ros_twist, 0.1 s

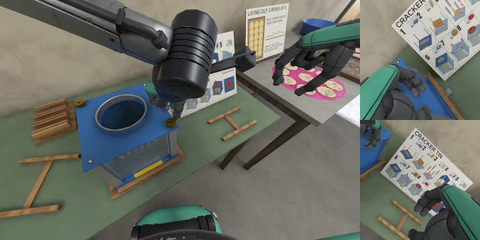R 364 -291 300, 0 0 -100, 88 48 0, 31, tips 15 24 124, 23 70 125, 7 70 125, -10 40 66, -22 39 59. L 387 -24 214, 0 0 -100, -97 -25 0, 25, tips 16 -30 123, 24 -70 125, 6 -70 125, -10 -42 64, -21 -38 55. Base. Head -7 42. Camera 153 -11 473, 61 -9 -78, -12 -99 2

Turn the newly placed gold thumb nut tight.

right_twist: {linear: {x: 0.000, y: 0.000, z: 0.000}, angular: {x: 0.00, y: 0.00, z: 0.00}}
right_gripper: {position: 0.031}
right_thumb: {thumb_x: 0.000, thumb_y: 0.000, thumb_z: 0.000}
right_index: {index_x: 0.000, index_y: 0.000, index_z: 0.000}
right_middle: {middle_x: 0.000, middle_y: 0.000, middle_z: 0.000}
right_ring: {ring_x: 0.000, ring_y: 0.000, ring_z: 0.000}
right_little: {little_x: 0.000, little_y: 0.000, little_z: 0.000}
left_twist: {linear: {x: -0.046, y: 0.030, z: -0.001}, angular: {x: 0.00, y: 0.00, z: 0.00}}
left_gripper: {position: 0.032}
left_thumb: {thumb_x: 0.000, thumb_y: 0.000, thumb_z: 0.000}
left_index: {index_x: 0.000, index_y: 0.000, index_z: 0.000}
left_middle: {middle_x: 0.000, middle_y: 0.000, middle_z: 0.000}
left_ring: {ring_x: 0.000, ring_y: 0.000, ring_z: 0.000}
left_little: {little_x: 0.000, little_y: 0.000, little_z: 0.000}
cmd_vel: {linear: {x: 0.000, y: 0.000}, angular: {z: 0.00}}
head: {pan: 0.00, tilt: 0.00}
